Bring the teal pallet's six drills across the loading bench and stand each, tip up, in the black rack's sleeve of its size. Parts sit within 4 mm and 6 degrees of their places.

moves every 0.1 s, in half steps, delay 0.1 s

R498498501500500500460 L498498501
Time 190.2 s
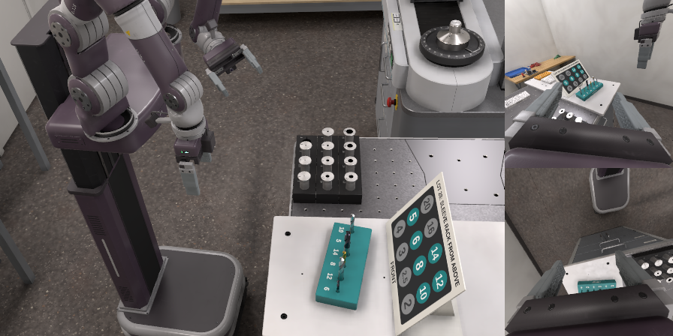C544 R455716467500600500518500598094e422602490 L481704539547513413415533459094e466630589

R503498501499506498460 L499498505
R509498499501512497460 L499498514
R515500498500522496470 L503498529
R521500497500532493500 L508500542
R524498498500538493500 L509500555
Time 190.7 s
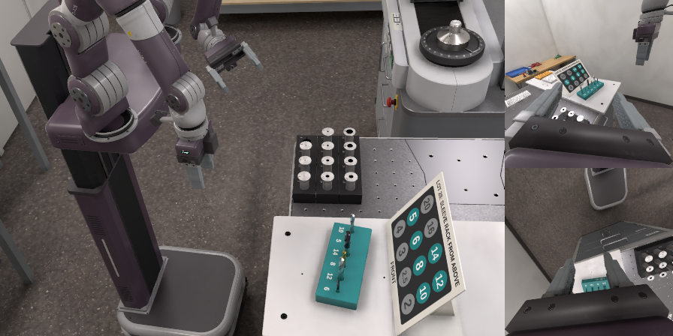C544 R458716467502600500531499595054e423602489 L482704543547514413415533459094e466629593

R525498499500538493500 L510498566
R529500497502538492500 L513498575
R530500496502538492500 L515498582499500498500
R532500495503538494500 L515498582
R534500494502538492500 L515498582
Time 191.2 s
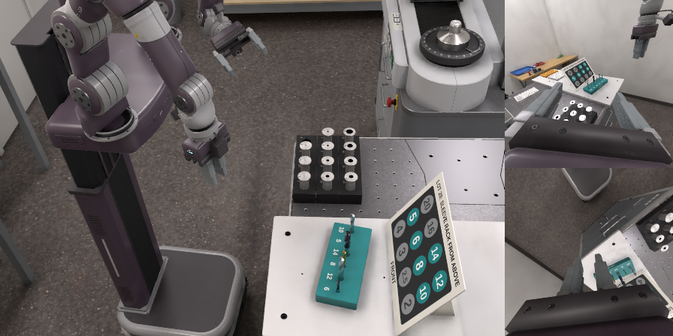C544 R466716466508600499562495578024e426604488 L486704563547513413415533459094e464629615

R535502493504538491500 L514500580
R538502494505538493500 L512500576
R540502493505536493500 L511500567
R542502492504536491500 L511500558
R542502492506538490500 L507498544
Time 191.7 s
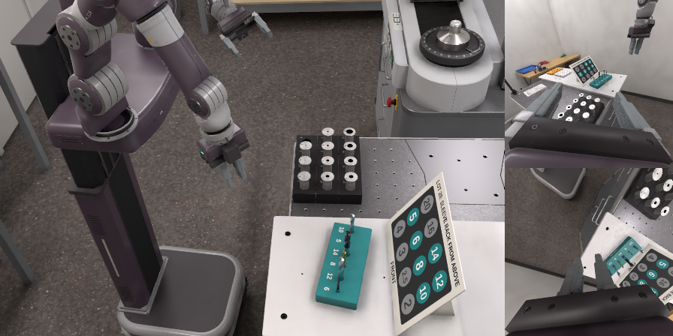C544 R476717464515599499585488552024e431606486 L489704583547513413415533459094e458629630

R542504492507538492500 L504498528
R544506493507536492500 L503498512
R546506492507536492500 L500498504
R546508492507536492500
R544508493508536491500
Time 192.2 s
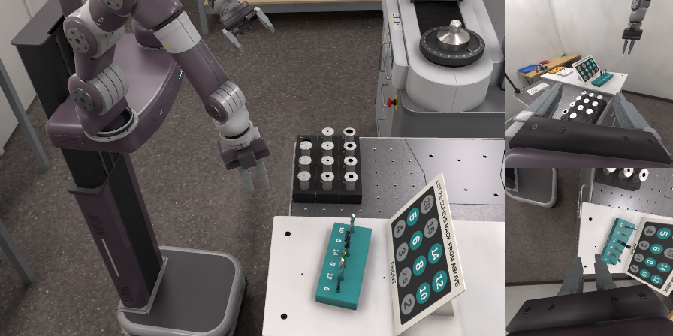C544 R489718462521598498596479518024e437609484 L491704588547513413415533459094e457629634

R544508493509538492500
R546508492509538492500
R546510492508536491500
R544512493510536490500
R544514493511536491500
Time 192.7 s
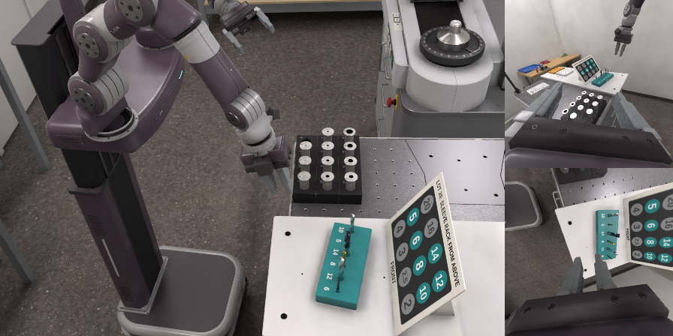C544 R502721459527596498595473483024e445614481 L491704588547513413415533459094e457629634

R543514491511536491500
R542514492511536491500
R540516493511536491500
R540518493513536490500
R540518493513534490500
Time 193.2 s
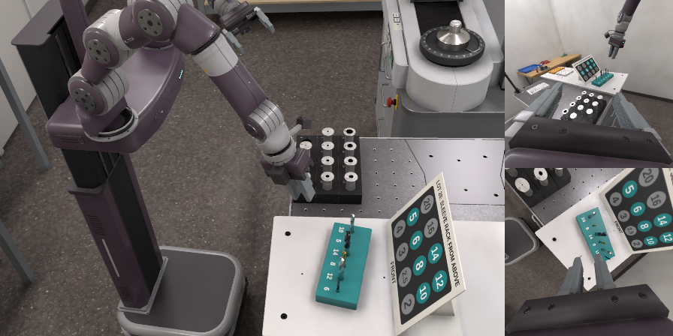C544 R514726457534594498581470449024e452620479 L491704588547513413415533459094e457629634

R538520494513534490500
R534520494513534490500
R534520494514536492500
R531520494514536492500
R528522496516534491500
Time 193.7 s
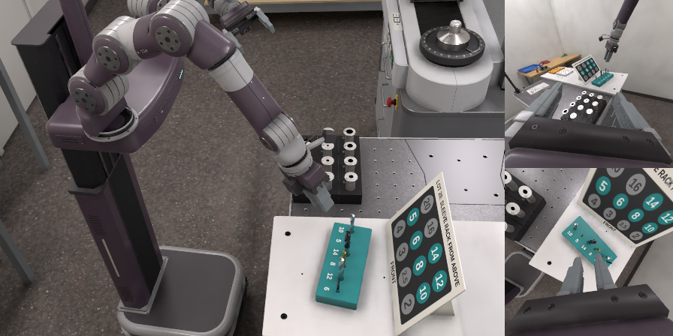C544 R525732455540592498557473422024e459628477 L491704588547513413415533459094e457629634

R525524495516534491500
R524522493516534491500
R520522495516534491500
R517522497516534491500
R514520496516534491500
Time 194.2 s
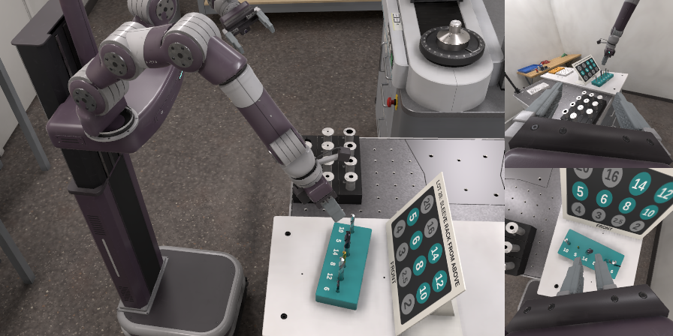C544 R532738454546589497527483405024e463636475 L491704588547513413415533459094e457629634

R512518497518534492500
R510516497518532492500
R508516498517528493500
R506514499512522493500
R503508498507514496500
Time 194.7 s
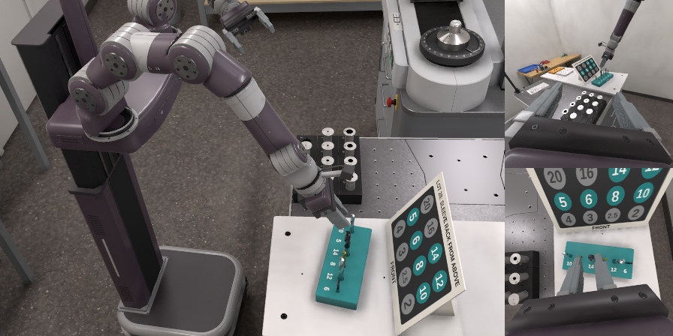C544 R535743453551586497497498400024e465642474 L491704588547513413415533459094e457629634

L498500501
hold
hold
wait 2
L497496499
R496498500 L495496499
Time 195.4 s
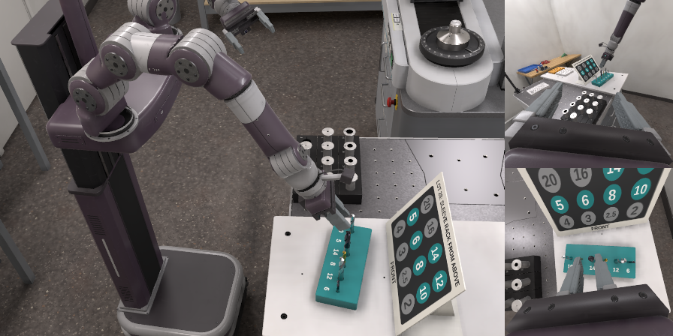C544 R536744453552585497493500400024e465643474 L491704588547513413415533459094e457629634

hold
hold
hold
R507504496
R514514492
R510534494
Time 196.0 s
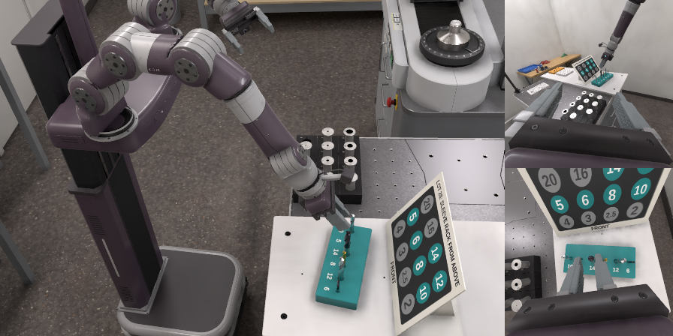C544 R536744453552585497493500400024e465644474 L490704588547513413415533459094e457629634

R505546497
R502546499
R497536499
R496524500
R497514499
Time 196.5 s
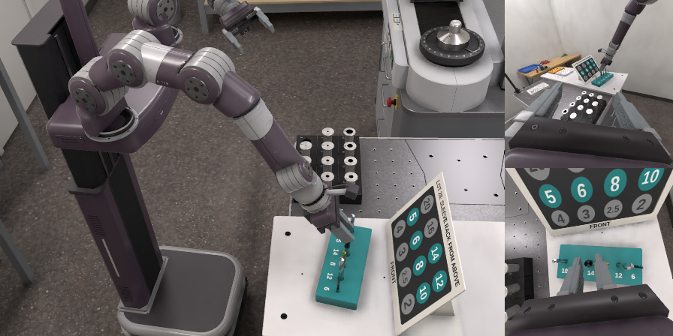C544 R539755452552585497494500400024e468654473 L491704588547513413415533459094e456629634

hold
R498502501
hold
R497498499500500500476
hold
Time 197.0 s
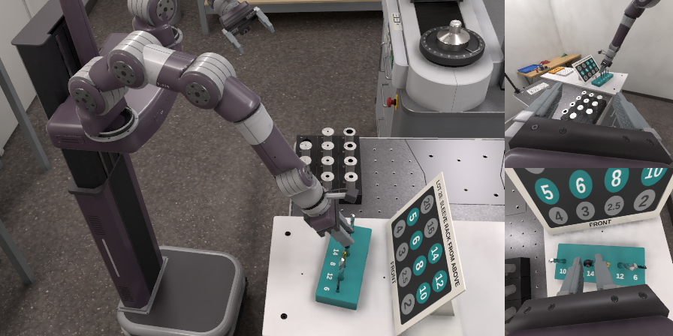C544 R539757452552585497494500400024e468656473 L491704588547513413415533459094e456629634

hold
hold
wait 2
R498484501
R498466501
R497442502
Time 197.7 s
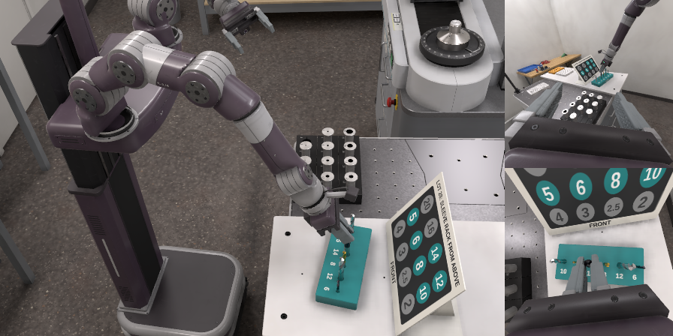C544 R539755452552585497493500400013e468655473 L491704588547513413415533459094e456629634

R494426510502498499500
R492418535502492499500
R490424563503486501500
R495438588505480501500 L498498501
R503456605508474502500
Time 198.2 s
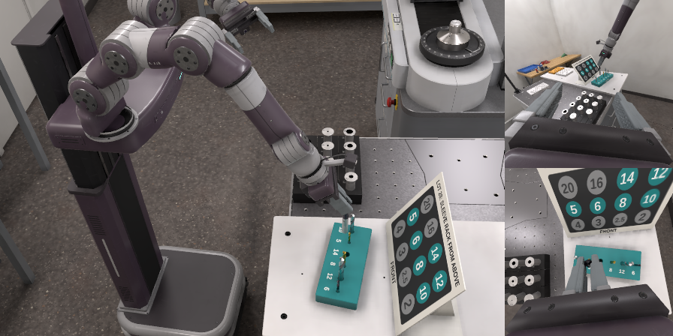C544 R538737461553585501500501400013e465639477 L490704588547513413415533459094e456629634

R510474614508472502500
R514486617508470502500
R517494617508468502500
R519500616510470501500
R523504616509470499500
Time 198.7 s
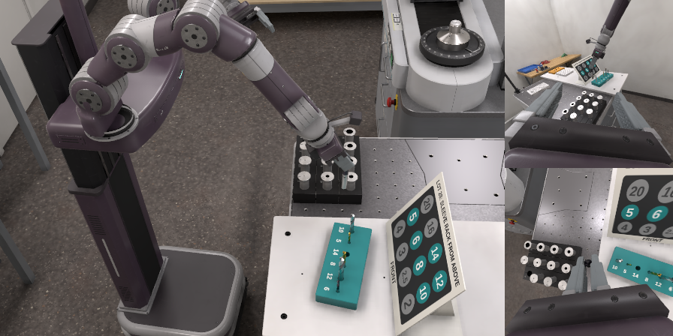C544 R542732491548586520526508404013e467634488 L491704588547513413415533459094e457629634

R523512616507472500500
R523518612507474500500
R522524605507478500500
R519530588506484499500
R514536568504488500500
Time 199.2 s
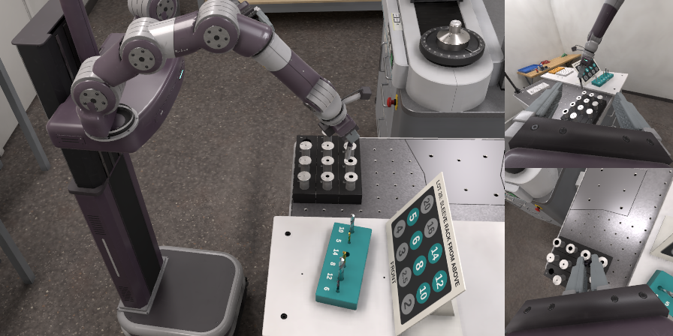C544 R549737520540585535547514413013e474642500 L491704589547513413415533459094e457629634

R507530540
R501524518
R499514505
hold
hold
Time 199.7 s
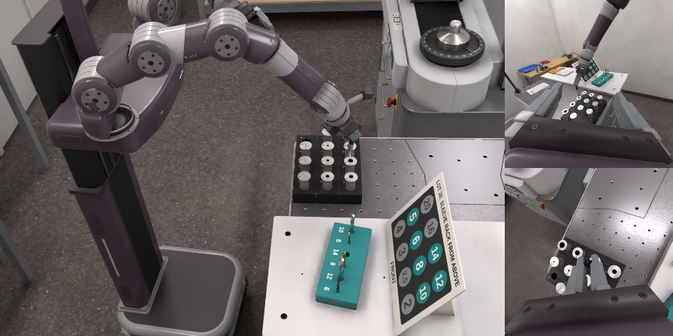C544 R551744528539584538550515415013e477651505 L491704588547513413415533459094e456629634

hold
R497500499
R499504498
R501506497
R502508496
R502508496
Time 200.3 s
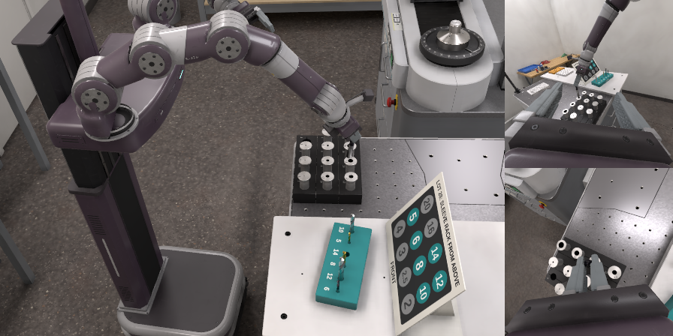C544 R552746528539584538550515415013e478652505 L491704589547513413415533459094e457629634

R501508497
R498508497
R498504497
R498502497
R499502498
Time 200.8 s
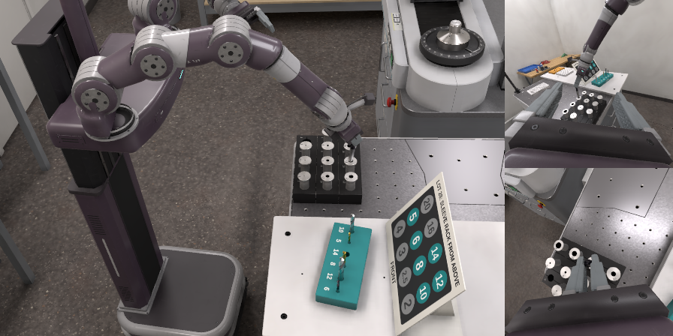C544 R553748527539584538550515415013e478654505 L491704589547513413415533459094e456629634

R498502497
R498500497
R500500496
R498500497499500498500
R496500498498500497500
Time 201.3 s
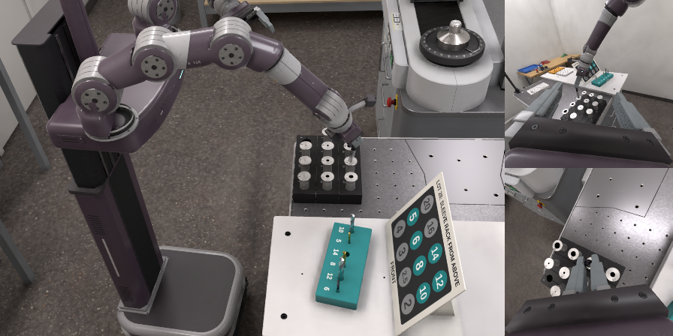C544 R553749527539584538550515415013e479656505 L491704589547513413415533459094e457629634

R494498501495500496500
R493498504493500495500
R494498506490500494500
R494500506490500494500
R492500507493500495500
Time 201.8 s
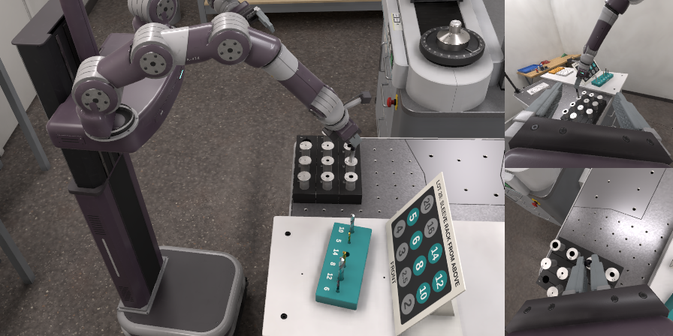C544 R552750528542585532551507414013e478654507 L491704589547513413415533459094e457629634

R494500506493500495500
R493502504493500495500
R492506502494500497500
R494508501496500498500
R496508500
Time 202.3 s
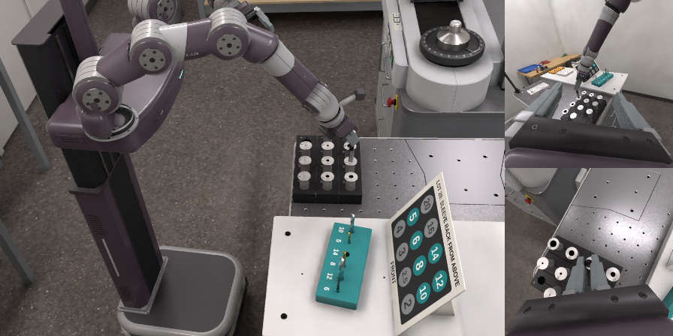C544 R551751530545585527551500414013e477653510 L491704589547513413415533459094e457629634

R497510499
R496510498
R496508498
R496508498
R496510498
